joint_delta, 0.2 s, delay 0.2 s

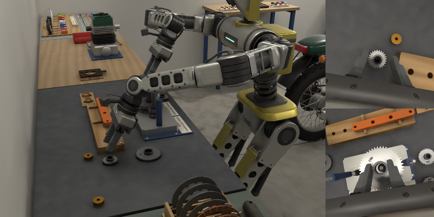R joints 96 25 -83 119 -111 97 90, 426 -38 187, 50 1 -87, 2 -100 0, 30. L joints 98 40 -113 81 -104 52 50, 624 247 71, 50 1 -86, 2 -100 0, 46. Torso joints 369. Base. Camera 710 1248 648, -23 -88 -42, -97 26 -1

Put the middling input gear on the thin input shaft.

R481501483509473490511470 L465492494486473470517500
